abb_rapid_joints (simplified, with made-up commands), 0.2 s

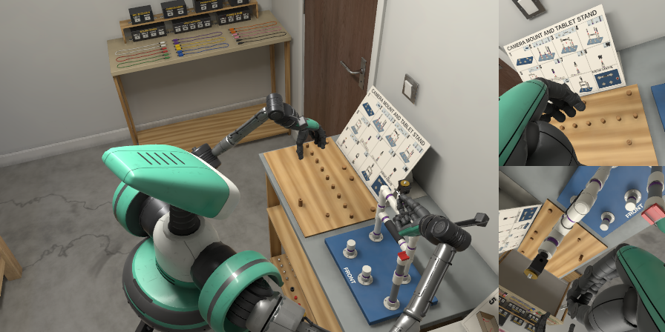R joints 51 64 -18 92 114 -82 135, 535 -276 397, 41 91 5, 3 5 -100, 0, tips 16 38 124, 24 53 126, 7 53 125, -10 43 56, -22 42 51. L joints 71 23 -35 97 46 -101 41, 562 84 347, -2 -17 -98, -100 10 1, 72, tips 15 -3 124, 21 -90 126, 4 -90 125, -12 -90 122, -27 -93 108. Torso joints 285. Base. Camera -278 -688 1298, 45 60 -66, 76 -65 -7
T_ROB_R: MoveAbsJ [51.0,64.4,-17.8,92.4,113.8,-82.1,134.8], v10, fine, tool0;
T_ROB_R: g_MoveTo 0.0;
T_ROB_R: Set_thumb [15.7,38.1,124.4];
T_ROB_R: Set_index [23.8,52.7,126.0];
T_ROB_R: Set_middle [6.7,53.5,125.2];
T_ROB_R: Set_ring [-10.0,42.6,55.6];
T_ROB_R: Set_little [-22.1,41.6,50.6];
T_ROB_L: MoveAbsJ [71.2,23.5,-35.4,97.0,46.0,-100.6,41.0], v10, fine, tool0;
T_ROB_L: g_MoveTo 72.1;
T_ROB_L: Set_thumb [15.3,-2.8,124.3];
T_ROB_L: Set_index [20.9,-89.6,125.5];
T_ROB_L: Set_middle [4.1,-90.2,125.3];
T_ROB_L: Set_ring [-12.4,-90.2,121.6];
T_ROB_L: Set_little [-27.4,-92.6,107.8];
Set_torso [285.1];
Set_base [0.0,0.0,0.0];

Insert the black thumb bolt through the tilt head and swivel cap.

T_ROB_R: MoveAbsJ [51.5,63.2,-19.0,90.0,112.3,-82.3,133.2], v80, fine, tool0;
T_ROB_R: Set_thumb [19.3,57.3,117.3];
T_ROB_R: Set_index [21.1,41.9,121.7];
T_ROB_R: Set_middle [6.0,45.4,121.0];
T_ROB_R: Set_ring [-10.5,42.1,56.2];
T_ROB_R: Set_little [-21.7,41.6,50.5];
T_ROB_L: MoveAbsJ [74.4,17.1,-34.3,89.0,47.4,-96.4,40.3], v300, fine, tool0;
T_ROB_L: g_MoveTo 56.8;
T_ROB_L: Set_thumb [15.3,-20.8,124.3];
T_ROB_L: Set_index [20.9,-81.6,125.5];
T_ROB_L: Set_middle [4.1,-85.2,125.3];
T_ROB_L: Set_ring [-12.4,-85.2,121.6];
T_ROB_L: Set_little [-27.4,-86.6,108.8];
Set_base [-0.1,0.0,0.0];
